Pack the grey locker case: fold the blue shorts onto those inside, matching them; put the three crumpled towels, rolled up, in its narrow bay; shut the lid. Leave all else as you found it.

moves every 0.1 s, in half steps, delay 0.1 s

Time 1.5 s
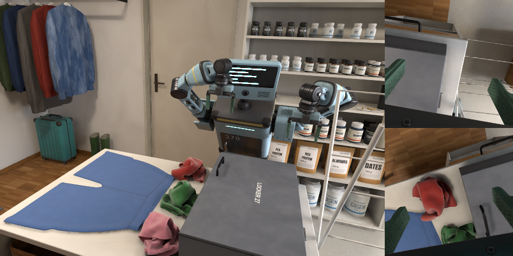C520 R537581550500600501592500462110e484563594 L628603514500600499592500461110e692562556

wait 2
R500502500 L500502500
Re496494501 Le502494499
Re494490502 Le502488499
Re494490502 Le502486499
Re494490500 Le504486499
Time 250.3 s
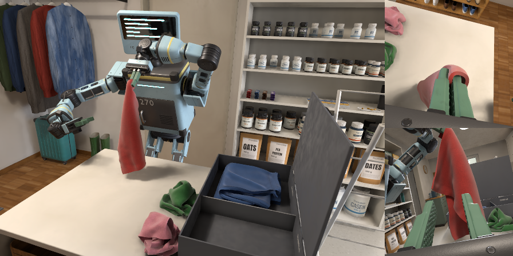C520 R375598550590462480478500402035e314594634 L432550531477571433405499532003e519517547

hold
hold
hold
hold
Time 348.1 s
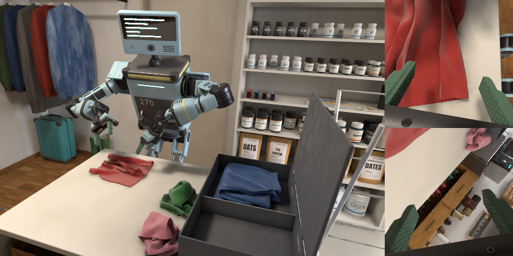C520 R397614528534540415578437501085e322606627 L439639548453586518549509587085e535558535

R496460489448468566500
R498464492446468566500
R499466498447468568500
R503468501447470570500
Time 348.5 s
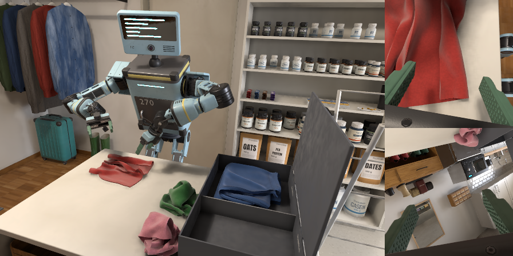C520 R396606525540523411592490539085e318599628 L439639548453586518549509587085e535558535

R502474508447470570500e487476511
R504478511445470571500
R503482516445470569500
R502488520445470569500
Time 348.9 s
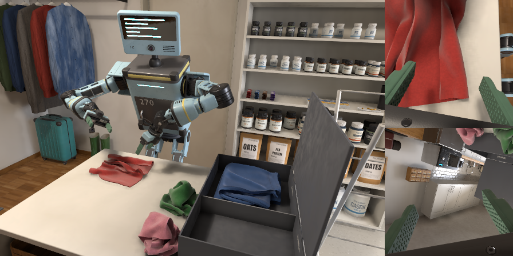C520 R396600526551511415569554549085e315593630 L439639548453586518549509587085e535558535

R502494525445472569500
R501500527445472569500
R501504529448472566500
R497510530448470561500
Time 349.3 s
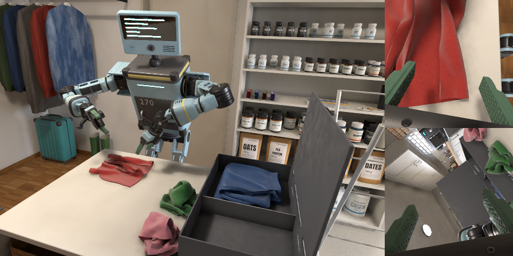C520 R397598531565507424519595526085e312586633 L439639548453586518549509587085e535558535

R496514533450470559500e491480518
R492518534452472558500e490474516
R490518535451470556500e491478518
R488526535454470553500e493480517
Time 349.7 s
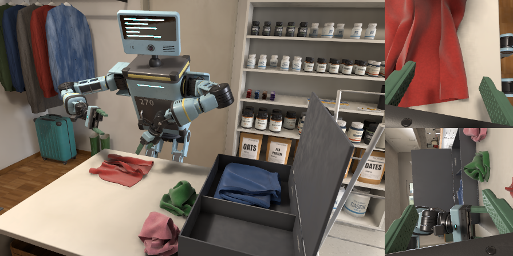C520 R396601538575513436473595487085e309582637 L439639548453586518549509587085e535558535

R487526536457470548500e494480515 L498500501
R485528537460470545500e494482515
R482528535461470542500e496486514
R482526533464470539500e496484514
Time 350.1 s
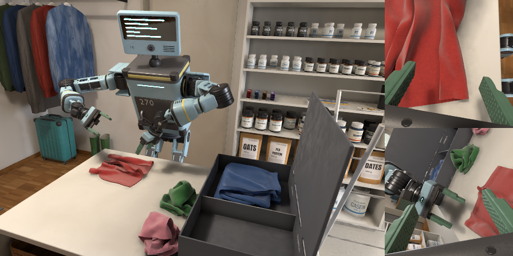C520 R393607546582523448448569449085e308578641 L438639548453586518549508587085e535559535

R481526532468472536500e496486514
R478526530471474533500e496488514
R478526530474474530500e497488511
R480522528477476526500
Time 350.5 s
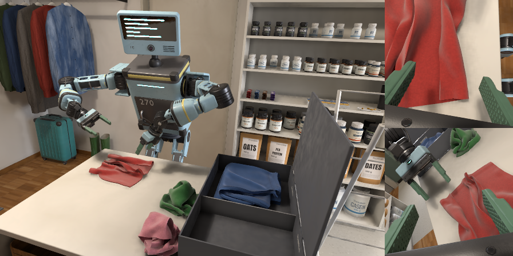C520 R388612554584534458447537423085e307575644 L438639548453586518549509587085e535559535

R481522525480478523500
R482520523482480521500
R483516520485482518500e498488507
R485514518488484514500
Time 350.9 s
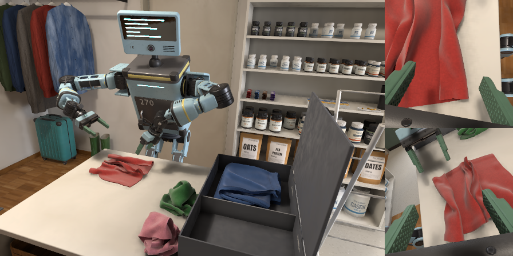C520 R384617559584543466457514411085e307574647 L438639548453586518549509587085e535559535

R487512513489486512500
R489512512490488509500
R492508509494492508500
R496504506497496505500
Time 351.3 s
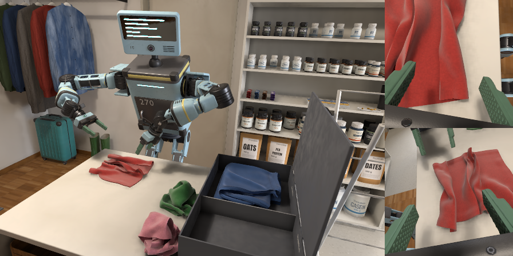C520 R381620563583548471466502406085e307572648 L438639548453586518549509587085e535559535

R499502503
hold
hold
hold
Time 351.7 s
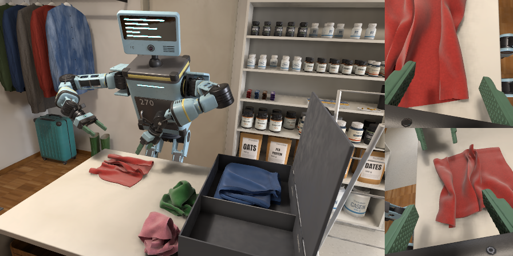C520 R380620563582550472467500405085e307572648 L438639548453586518549509587085e535559535

L500500500498500501500
L499500496496502501500
L498500492493506504500
L497500490487512506500
L494500487484516508500
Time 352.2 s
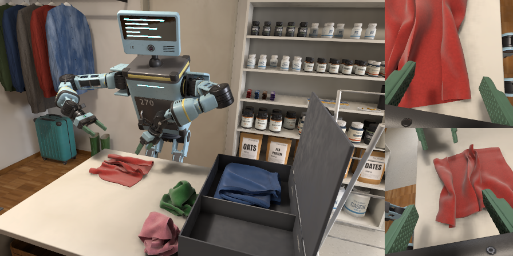C520 R380620563582550472467500405085e307572648 L438639547452586516550512585085e535559535

L491498484480518509500
L490498482476522510500
L489496480470526512500
L488494477466530513500
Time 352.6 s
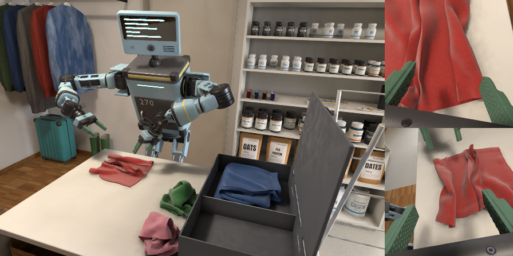C520 R380620563582550472467500405085e307572648 L436638544448585511561528574085e536559535

L486494475463534514500
L483492474458538514500
L483488474452540514500
L482484477448544515500
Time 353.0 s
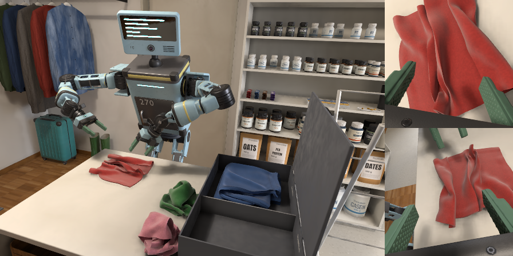C520 R380620563582550472467500405085e307572648 L433637539440580502572553545085e536560535

L480482479446546516500
L480480479442548515500
L480478483437552512500
L479476488434554511500
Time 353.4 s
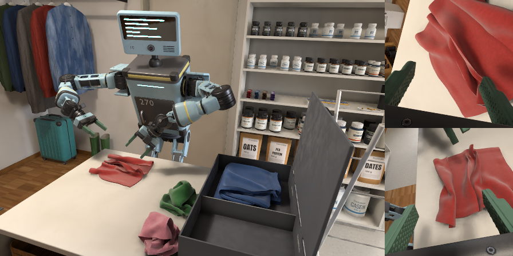C520 R380620563582550472467500405085e307572648 L429633534430571493571570493085e538561536

L480474492432554512500
L482474495426554512500
L484474503426556512500
L486476509423556510500
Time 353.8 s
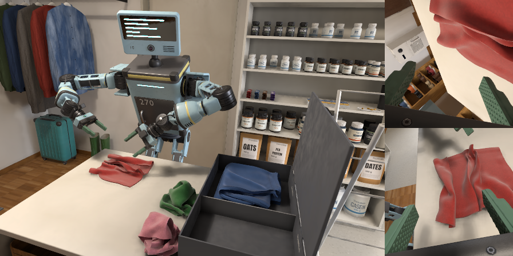C520 R380620563582550472467500405085e307572648 L425627533420559489549555432085e539562536

L487476511419556510500
L489480518416556508500
L492482521416556507500
L496486527416556507500
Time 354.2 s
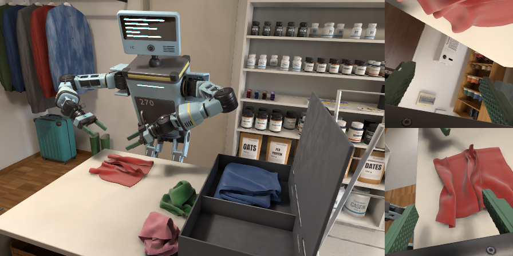C520 R380620563582550472467500405085e307572648 L422622536412546494508503400085e541564537

L501490527414556507500
L504496530414556507500
L506500530414554507500
L508506531414554507500
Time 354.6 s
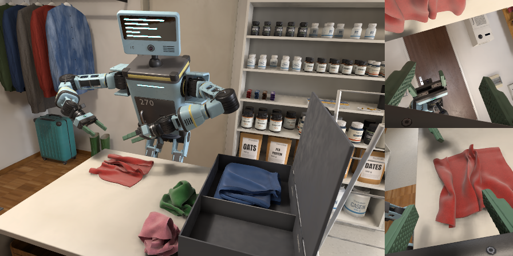C520 R380620563582550472467500405085e307572648 L422620542409540505470442424085e543565537

L512512530416554507500
L515516527420550505500
L516518524422548505500
L518520522424548506500
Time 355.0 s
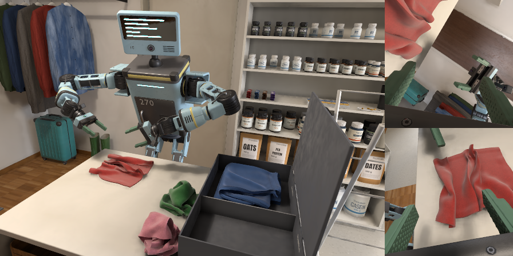C520 R380620563582550472467500405085e307572648 L425623548410541516457410490085e544567538

L520524517426548505500
L521526512430546504500
L520528510434544503500
L519526506437542502500e505506503
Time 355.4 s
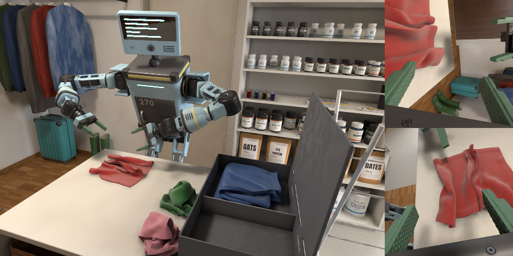C520 R380620563582550472467500405085e307572648 L429628552415548522469421553085e546568539

L518526505442538502500e508508504
L520524502446536501500
L518522498450534502500
L515522495456530500500
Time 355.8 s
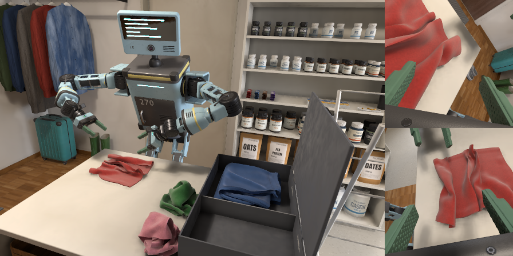C520 R380620563582550472467500405085e307572648 L433634553421557523493454588085e547569540

L515520495461528498500e503504501
L513516496464524499500e506510504
L511516494470520499500e505506503
L509512495475518500500
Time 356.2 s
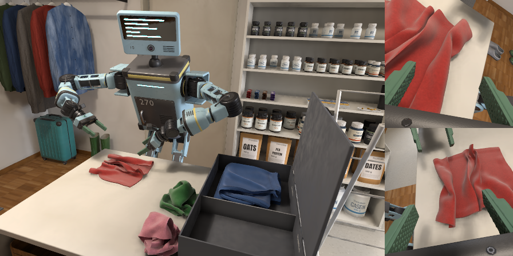C520 R380620563582550472467500405085e307572648 L437638552426564521513483598085e548570540

L507510496481514500500
L505506496487510500500
L503504497491506499500
L502502499496502499500
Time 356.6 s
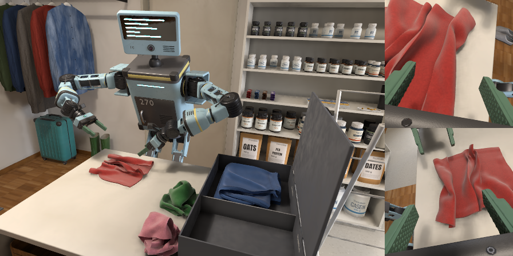C520 R380620563582550472467500405085e307572648 L438640550428566519524498597085e548570540

hold
hold
hold
L498510501501500504497
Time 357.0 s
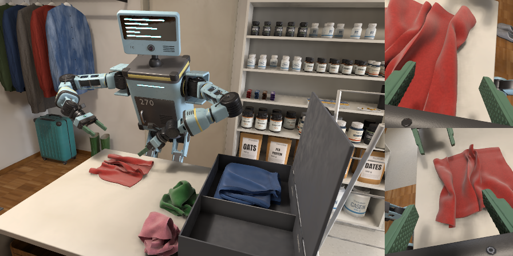C520 R380620563582550472467500405085e307572648 L439641550428567519525500597085e548570540

L497522499502500508500
L496528499503500510500
L496530499501500510497
L498532501501500510500
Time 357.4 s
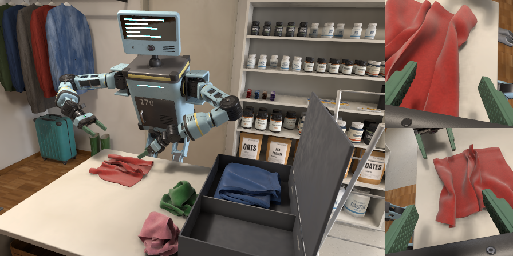C520 R380620563582550472467500405085e307572648 L438645551425563520526500597079e548575541

L500534500501500510497
L499532498502500508500
L499532498502500508497
L500528500
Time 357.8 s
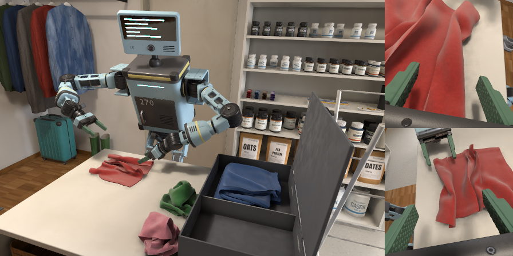C520 R380620563582550472467500405085e307572648 L437652551421557521526500597073e550585544

L500526500501500504497
L501514502
L502506508501498502497
L503496510
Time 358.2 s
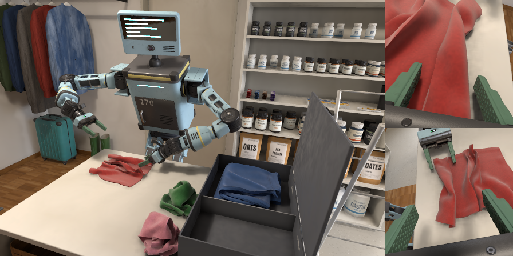C520 R380620563582550472467500405085e307572648 L438657551419555522526500597067e551592546

L503492510500500500497
L502486508
L500486506500500500497
L501484508
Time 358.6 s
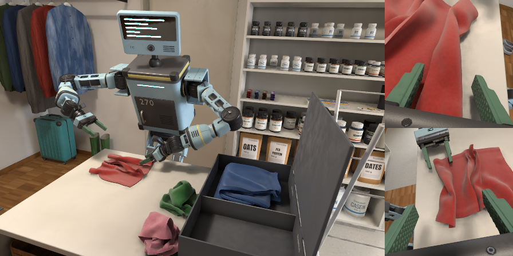C520 R380620563582550472467500405085e307572648 L438655553419554521525500597061e552590546

L503484510500500500497
L503488510
L501490508500500500497
L502496508e499488496
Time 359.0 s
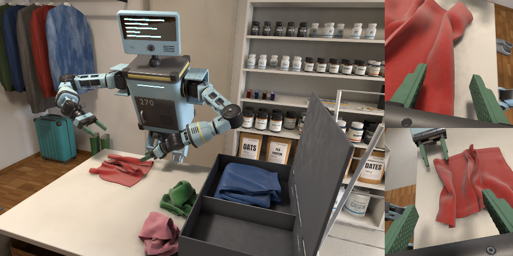C520 R380620563582550472467500405085e307572648 L439652555419554521525500597055e552587546

L502500508500500500497e499492498
L500508506e498504501
L499516503500500500497e498512501
L500520500e499516503
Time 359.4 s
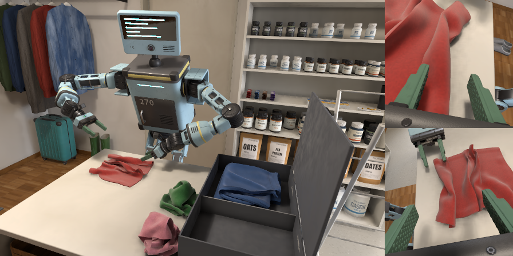C520 R380620563582550472467500405085e307572648 L439652556419555521525500597049e552585545

L500520500500500500497e499516504
Le499508503
L500504500500500500497
hold
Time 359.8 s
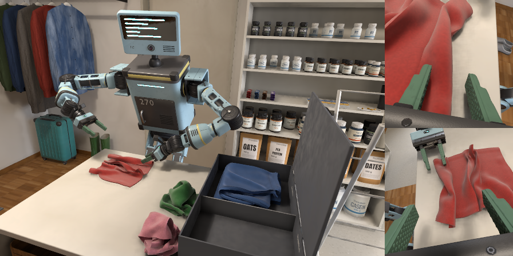C520 R380620563582550472467500405085e307572648 L439656556419554521525500597043e552588546

L500500500500500500497
hold
L500500500500500500497
hold
